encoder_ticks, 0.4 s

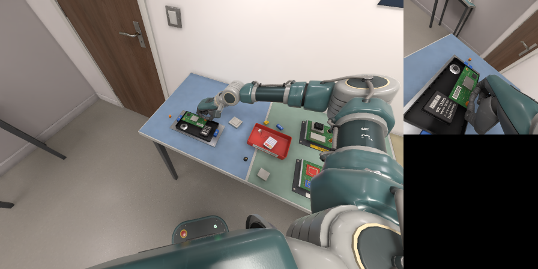R joints 85 49 -109 95 88 -30 -6, 565 -120 32, 1 0 -100, 63 78 1, 0, tips 17 40 105, 20 50 106, 7 44 70, -10 41 62, -21 40 56. Torso joints 730. Base. Head -11 57. Camera 119 -17 586, 54 -10 -83, -19 -98 0
3017,2611,803,3129,3052,1705,1976,0,17,40,105,20,50,106,7,44,70,-10,41,62,-21,40,56,730,0,0,2048,1923,2691

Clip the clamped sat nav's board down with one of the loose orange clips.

2993,2600,799,3108,3049,1720,1967,0,20,56,96,23,36,97,7,44,65,-10,41,58,-21,40,53,728,0,0,2048,1923,2691
